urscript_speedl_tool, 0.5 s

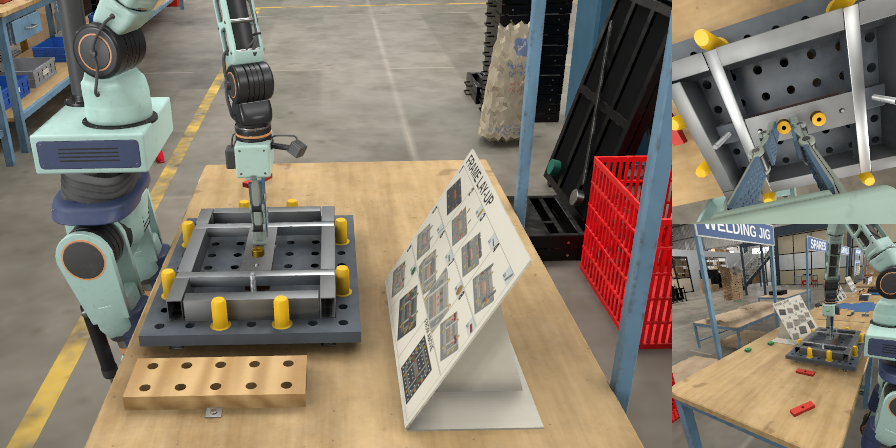R -153 600 1275, 0 100 0, 1 0 -100, 22. Base. Camera 1523, -1 42 91, 100 2 0

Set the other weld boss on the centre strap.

speedl(in_tool([0.000, 0.000, 0.000, 0.00, 0.00, 0.00]), a=5)
rq_move(190)
set_base([0.000, 0.000, 0.000])
